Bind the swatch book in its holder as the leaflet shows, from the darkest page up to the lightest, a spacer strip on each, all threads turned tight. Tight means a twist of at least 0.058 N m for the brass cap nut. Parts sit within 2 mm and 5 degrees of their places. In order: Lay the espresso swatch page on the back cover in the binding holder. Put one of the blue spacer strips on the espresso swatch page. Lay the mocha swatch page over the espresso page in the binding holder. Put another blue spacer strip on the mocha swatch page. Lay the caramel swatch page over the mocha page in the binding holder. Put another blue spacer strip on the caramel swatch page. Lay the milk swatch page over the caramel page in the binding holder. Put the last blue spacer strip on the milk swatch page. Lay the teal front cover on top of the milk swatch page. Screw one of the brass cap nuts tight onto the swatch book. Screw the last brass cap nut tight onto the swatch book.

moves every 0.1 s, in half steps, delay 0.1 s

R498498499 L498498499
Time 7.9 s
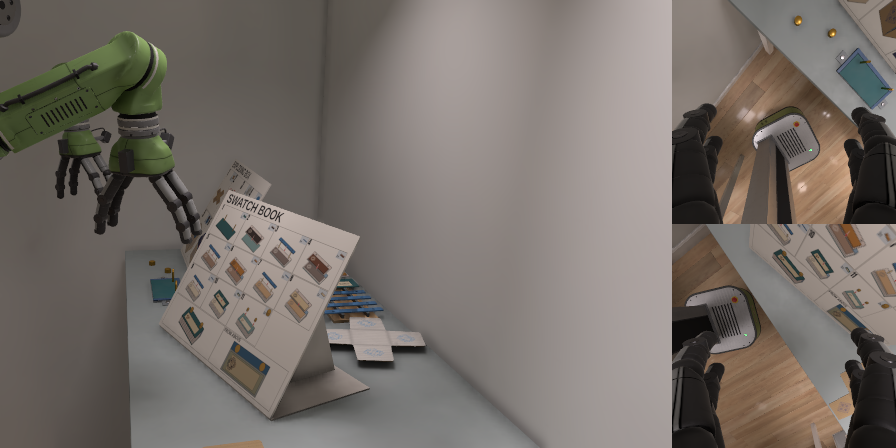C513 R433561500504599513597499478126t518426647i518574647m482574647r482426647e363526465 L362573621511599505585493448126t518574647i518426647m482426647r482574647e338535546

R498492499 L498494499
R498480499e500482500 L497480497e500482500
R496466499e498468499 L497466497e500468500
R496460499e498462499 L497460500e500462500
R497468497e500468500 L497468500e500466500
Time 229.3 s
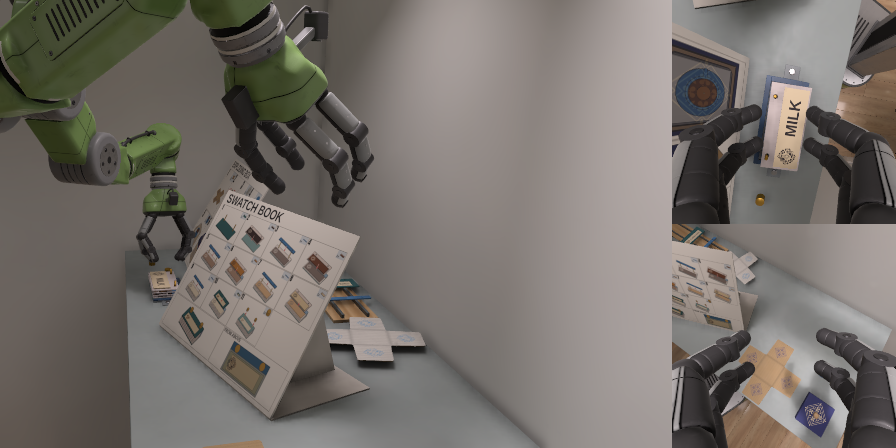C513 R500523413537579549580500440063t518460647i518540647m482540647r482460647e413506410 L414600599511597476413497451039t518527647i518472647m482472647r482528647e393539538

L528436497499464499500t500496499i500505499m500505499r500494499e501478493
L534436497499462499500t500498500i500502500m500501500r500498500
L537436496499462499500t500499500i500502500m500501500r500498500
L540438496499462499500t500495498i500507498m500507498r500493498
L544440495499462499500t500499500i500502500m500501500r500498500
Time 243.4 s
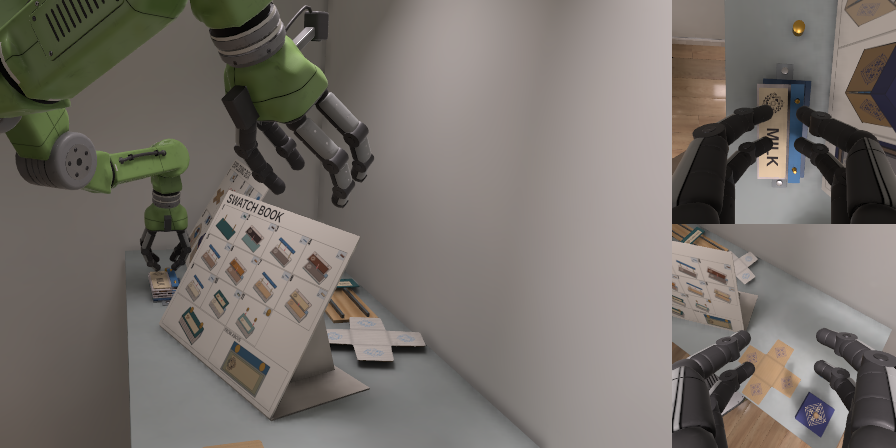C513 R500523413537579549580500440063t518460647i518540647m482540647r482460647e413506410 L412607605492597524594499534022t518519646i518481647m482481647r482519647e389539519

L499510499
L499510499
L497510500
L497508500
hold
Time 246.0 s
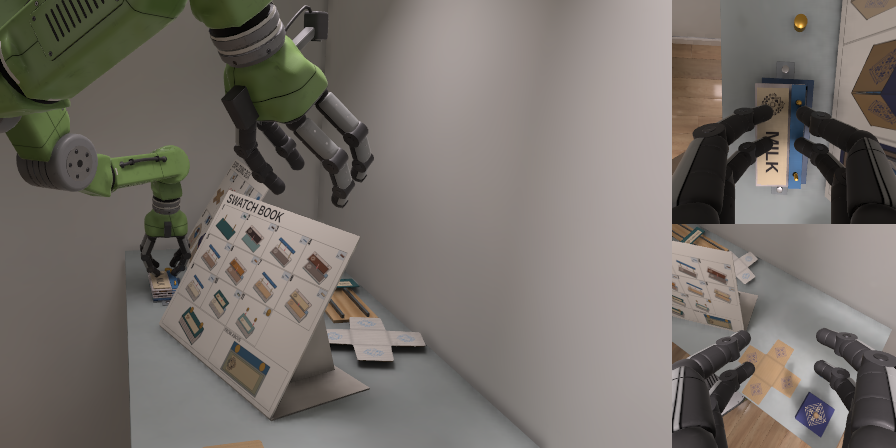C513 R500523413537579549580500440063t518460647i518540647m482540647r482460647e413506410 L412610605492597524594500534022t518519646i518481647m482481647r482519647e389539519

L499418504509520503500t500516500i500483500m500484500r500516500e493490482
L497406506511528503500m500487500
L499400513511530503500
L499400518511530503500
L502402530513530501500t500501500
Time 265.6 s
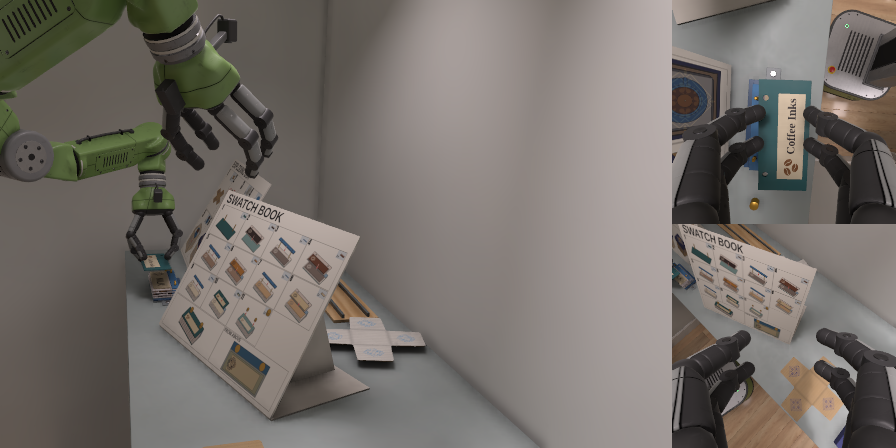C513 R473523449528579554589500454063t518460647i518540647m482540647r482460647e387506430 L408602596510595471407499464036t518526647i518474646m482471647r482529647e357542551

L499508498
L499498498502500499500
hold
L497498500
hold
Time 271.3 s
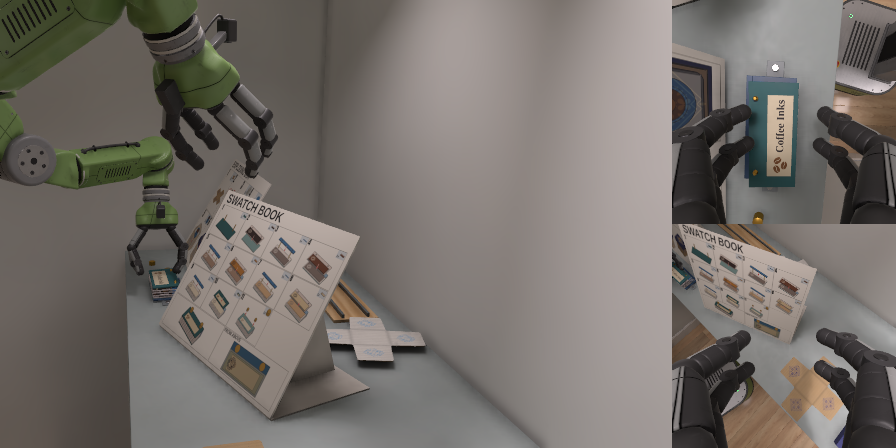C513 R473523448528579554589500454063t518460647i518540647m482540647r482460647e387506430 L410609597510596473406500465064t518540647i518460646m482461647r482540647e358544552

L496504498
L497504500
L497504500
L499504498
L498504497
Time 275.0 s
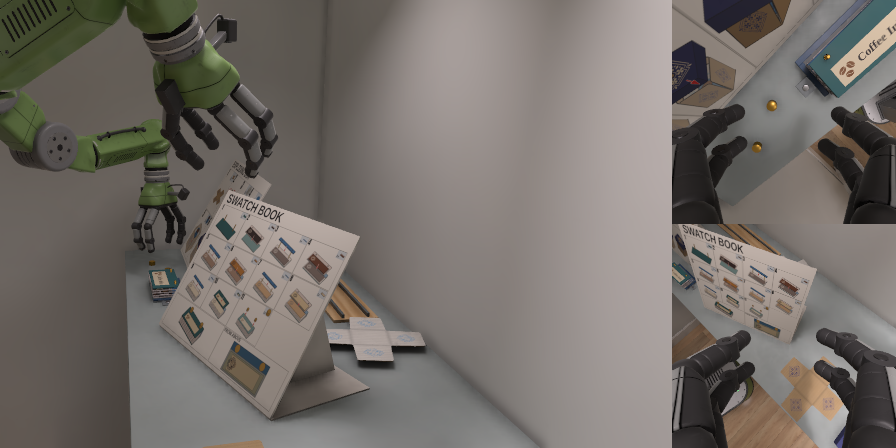C513 R473523449528579554589500454063t518460647i518540647m482540647r482460647e387506430 L401605634505600496460499408080t518552647i518456646m482455646r482543644e362539568

L497556507505478506500t500491496i500511489m500511488r500489490
L499532498504490502500t500491491i500510493m500510492r500490495
Lt500491489i500510498m500510498r500491499
Lt500488488i500506499m500506499r500495500
Lt500490492i500505500m500505500r500496500
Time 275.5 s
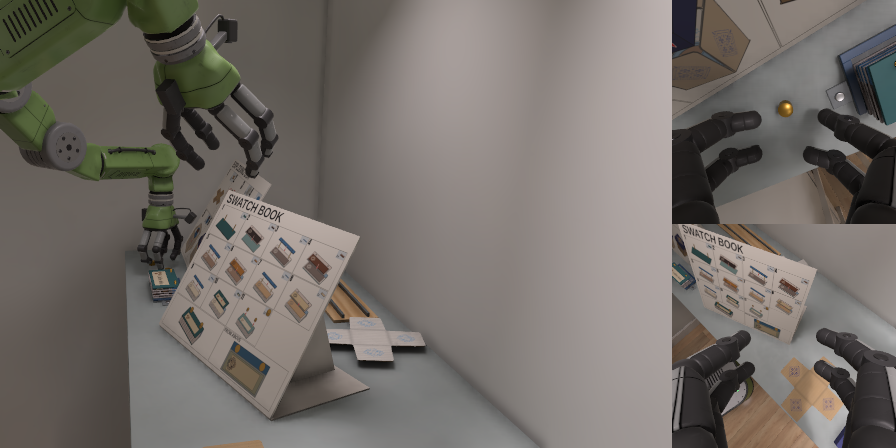C513 R473523449528579554589500454063t518460647i518540647m482540647r482460647e387506430 L401618637500600500480500402044t518536637i518475631m482475631r482524631e364539571

Lt500492496i500502500
L499500498t500493499
Lt500496499i500501499m500501499r500498499
L499508498t500498500i500501500m500501500r500499500
L499522498i500502499m500502499r500499499
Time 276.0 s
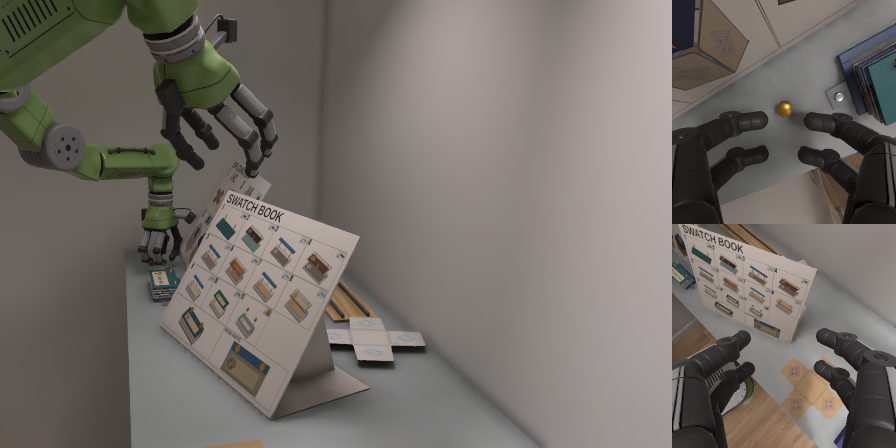C513 R473523449528579554589500454063t518460647i518540647m482540647r482460647e387506430 L401618637500600500480500402029t518524631i518478630m482478631r482521631e364539571

L498530497501500502500t500498499i500505498m500505498r500496498
L498526497t500498500i500499500m500500501r500501500
L499516498i500498501m500498501
L497506500
Lm500499500
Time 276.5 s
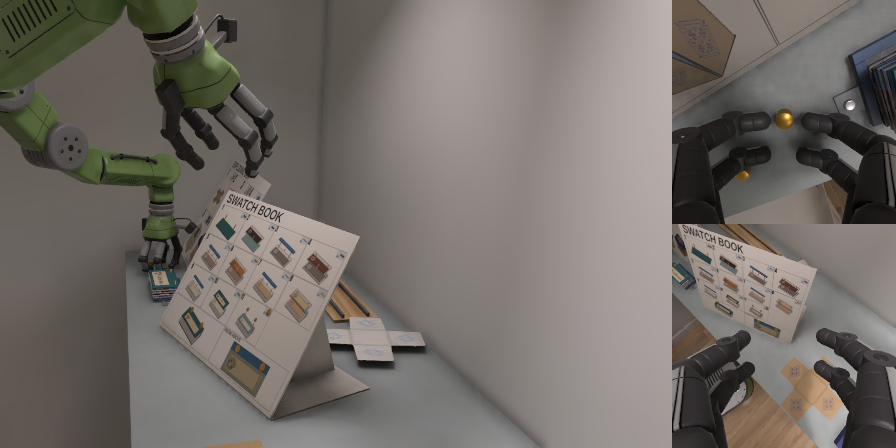C513 R473523449528579554589500454063t518460647i518540647m482540647r482460647e387506430 L401624637499600500480500402026t518522630i518479630m482479631r482521630e365539572

hold
Lt500497500i500503500m500503500r500498500
Lt500495500i500505500m500505500r500496500
Lt500495500
Li500505500m500505500r500496500
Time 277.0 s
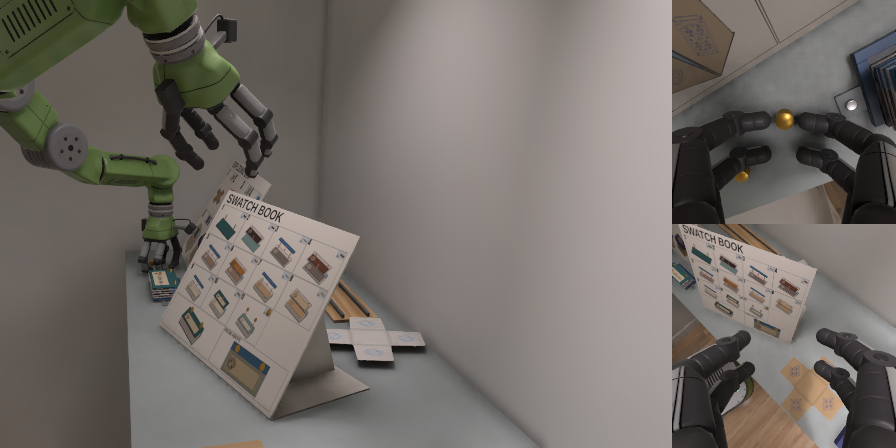C513 R473523449528579554589500454063t518460647i518540647m482540647r482460647e387506430 L400624637499600500480500402020t518518630i518482630m482482631r482519630e365540572

Lt500498500i500505500m500505500r500496500
Lt500498500i500505500m500505500r500496500
Lt500497500i500505500m500505500r500496500
Lt500502500i500499500m500505500r500496500
Lt500502500i500499500m500505500r500496501
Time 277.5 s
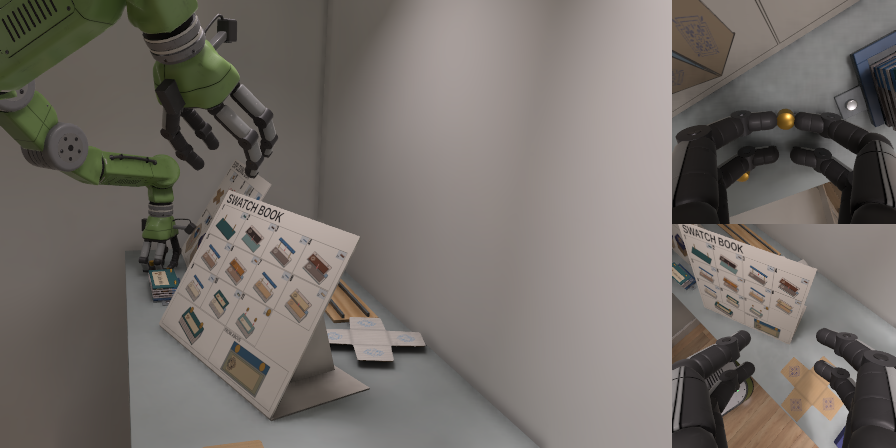C513 R473523449528579554589500454063t518460647i518540647m482540647r482460647e387506430 L401624637500600500480500402012t518515631i518487631m482489631r482514630e365540572

Lm500505500r500496501
Lm500505500r500495500
Lr500495500
Lr500495500
Lt500496499i500503499m500503498r500497498
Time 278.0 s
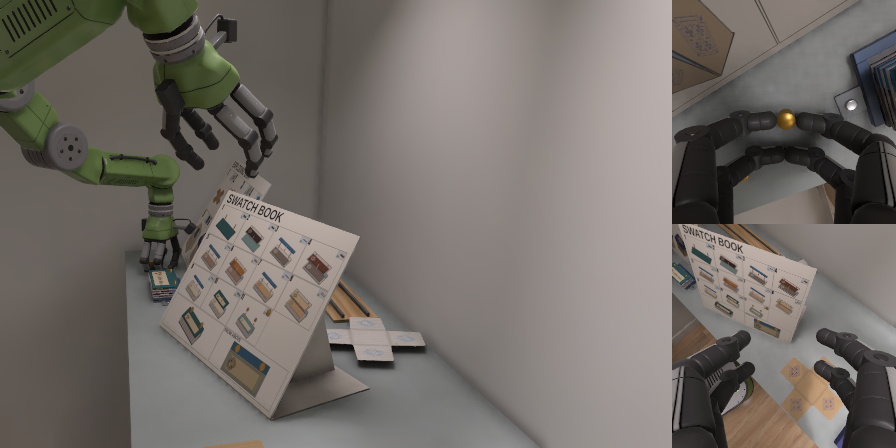C513 R473523449528579554589500454063t518460647i518540647m482540647r482460647e387506430 L401624637499600500480500402015t518517631i518486631m482494631r482508631e365540572

Lt500494498i500506497m500506496r500495496
Li500507497
Lm500506497r500495497
L499498498
Lt500496499
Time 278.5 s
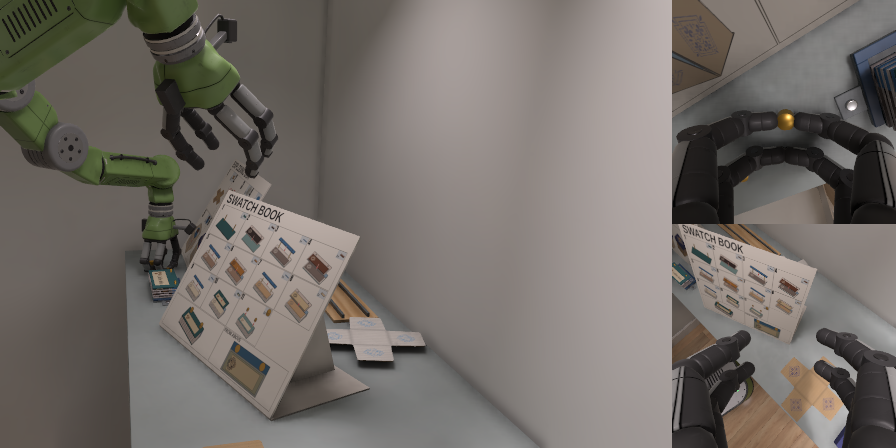C513 R473523449528579554589500454063t518460647i518540647m482540647r482460647e387506430 L401624637499600500480500402011t518514630i518487630m482495630r482507630e365540572

hold
hold
L499494498
L499488498
L500474500500494500500
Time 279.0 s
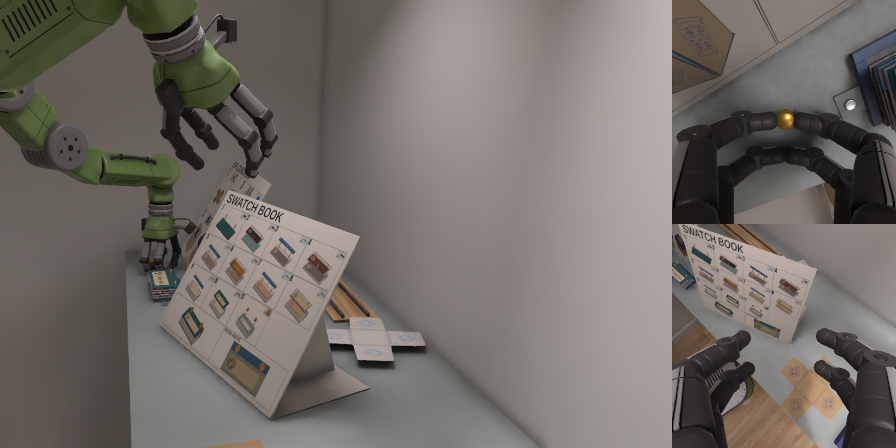C513 R473523449528579554589500454063t518460647i518540647m482540647r482460647e387506430 L401624637499600500480500402011t518514631i518487630m482495630r482507630e365540572

L500460497500482500500
L502446489500462500500
L505436476500442500500
L510436463500432500500
L514444451499430498500e493506466
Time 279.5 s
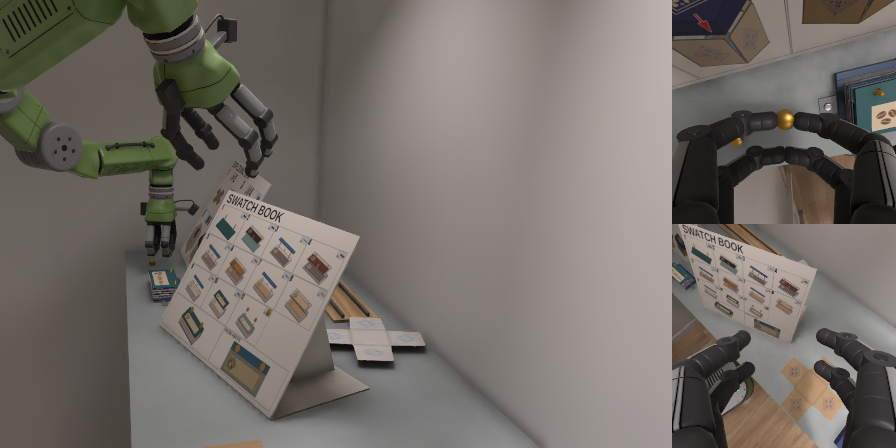C513 R473523449528579554589500454063t518460647i518540647m482540647r482460647e387506430 L402611634500600500513501401011t518514631i518487630m482495630r482507630e364539568

L518456443499430498500
L520466436498430501500
L522476432498430501500
L522488432499430498500
L519508434499430498500
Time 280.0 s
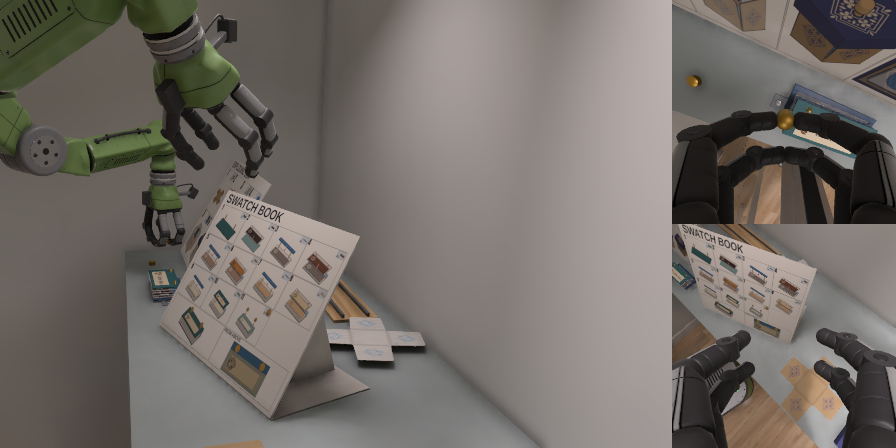C513 R473523449528579554589500454063t518460647i518540647m482540647r482460647e387506430 L407602618500600500570500429011t518514631i518487630m482495630r482507630e361540557

L516526441498434501500
L510540463498452501500
L504544485499470498500
L500528497499486498500
L500508500
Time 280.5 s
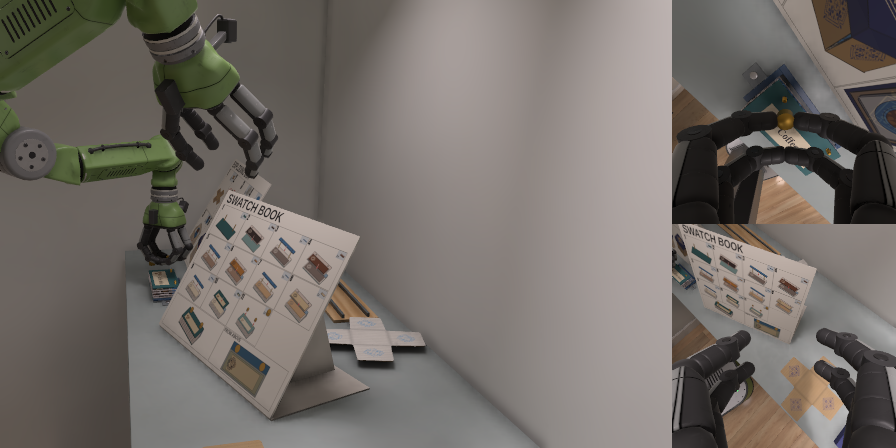C513 R473524448528579554589500454063t518460647i518540647m482540647r482460647e387506430 L411610607500600500594500466011t518514631i518487630m482495630r482507630e359541551

hold
hold
hold
L497498500
L500506503
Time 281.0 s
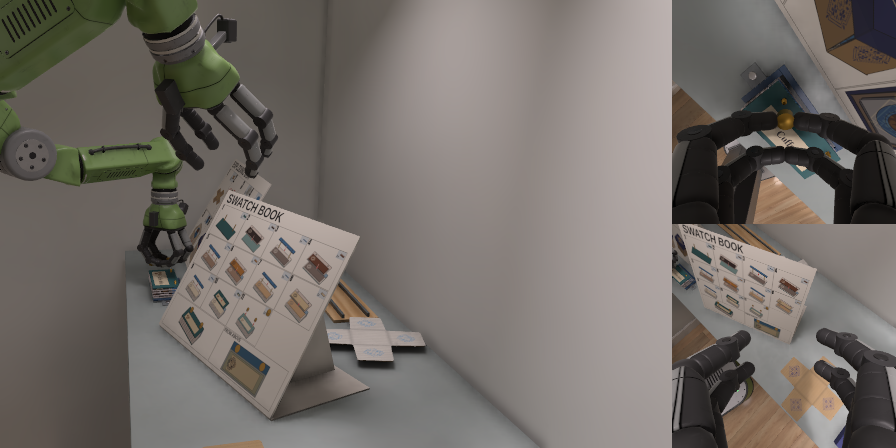C513 R473523448528579554589500454063t518460647i518540647m482540647r482460647e387506430 L411610607500600500594500466011t518514631i518487630m482495630r482507630e359541551

L501516509502498499500
L501522512t500496497i500505498
L499518506
L498512501
L498512497
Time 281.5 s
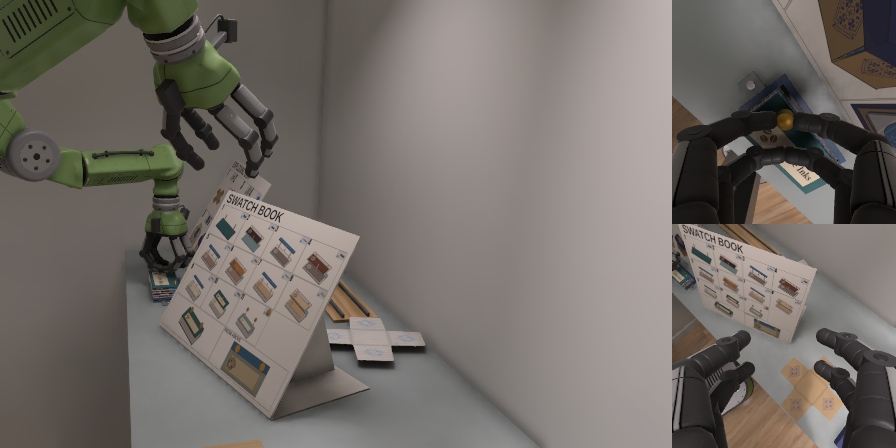C513 R473523449528579554589500454063t518460647i518540647m482540647r482460647e387506430 L411615609500600500594500467011t518514630i518487631m482495630r482507630e360542552

L498508497
hold
hold
hold
L496498501501526502500t500496498i500507497m500506496r500494497
L491498504501554502500t500494497i500509496m500509495r500491495
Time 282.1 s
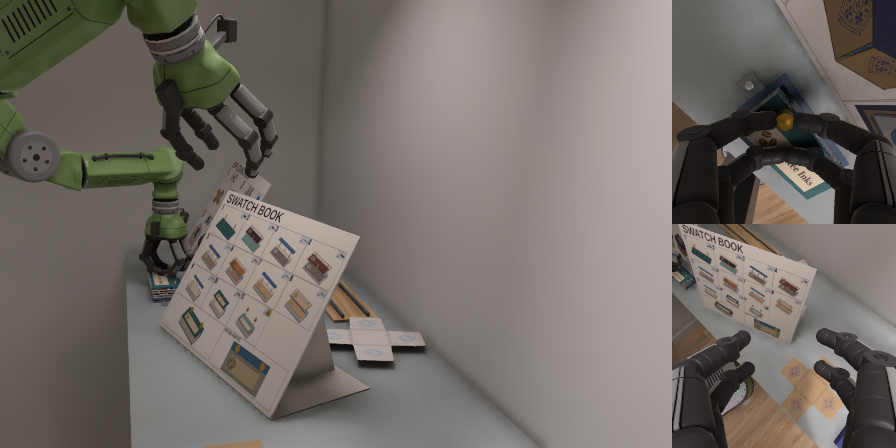C513 R473523449528579554589500454063t518460647i518540647m482540647r482460647e387506430 L411616609500600500594500465011t518514630i518487630m482495630r482507630e360542552

L488500507500578500500
L487500509500594500500t500493497i500510496m500510495
L489498513500602500500
L492498516500604500500
L495498516500604500500
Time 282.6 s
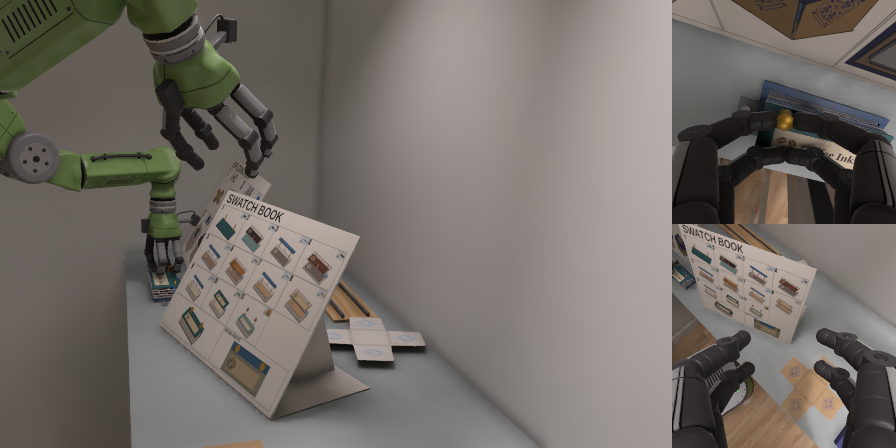C513 R473523448528579554589500454063t518460647i518540647m482540647r482460647e387506430 L409616612500600500540500408010t518513630i518488631m482496630r482507630e360543553

Re502498499 L499498516500604500500e507510512
L503500518500604500500
L505498516500602500500
L508498514501602502500
L509498513501604502500
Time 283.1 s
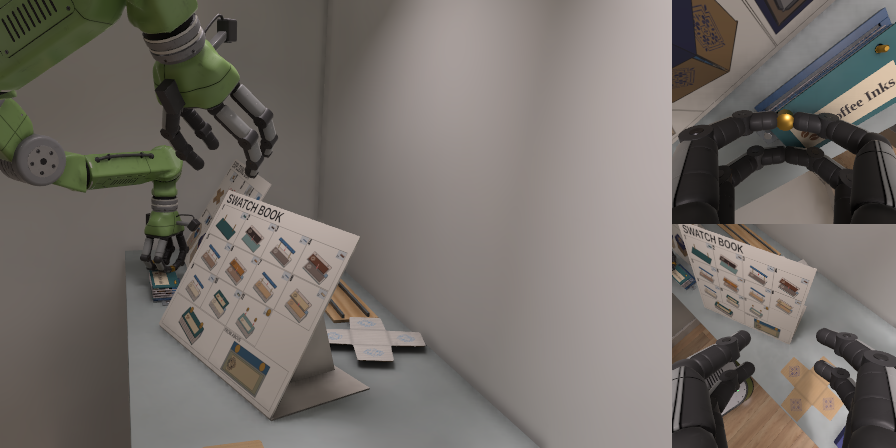C513 R473523449528579554589500454063t518460647i518540647m482540647r482460647e387506430 L409616616500600500448500415010t518513630i518488631m482496630r482507630e362544556

L513498511500604500500
L516498508500604500500
L516500505500604500500
L516500501500602500500
L518498497500602500500
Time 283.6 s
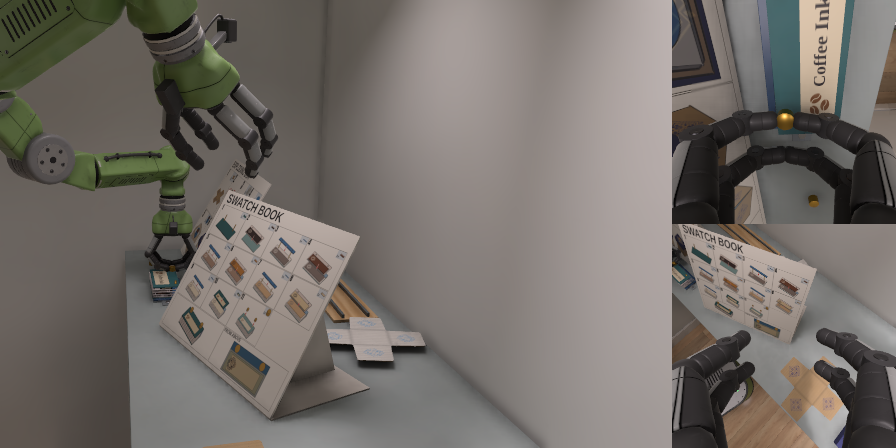C513 R473523448528579554589500454063t518460647i518540647m482540647r482460647e387506430 L413616618500600500401500485010t518513630i518488631m482496630r482507630e364544559

L516498495500602500500
L514498492500604500500
L512498489500604500500
L509498486500604500500
L505498484500602500500
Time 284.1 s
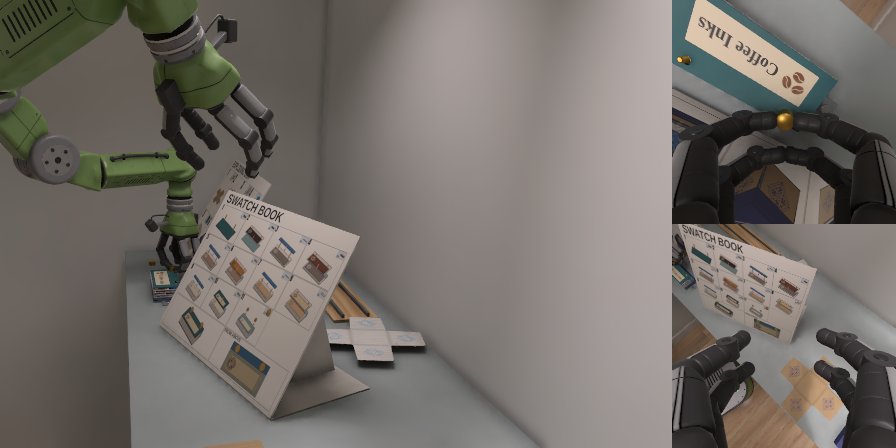C513 R473523449528579554589500454063t518460647i518540647m482540647r482460647e387506430 L418616617500600500438500579010t518513631i518488631m482496630r482507630e366544559

L503498480500602500500
L500498480500602500500
L497498482500604500500
L493498483500604500500
L490498483500604500500
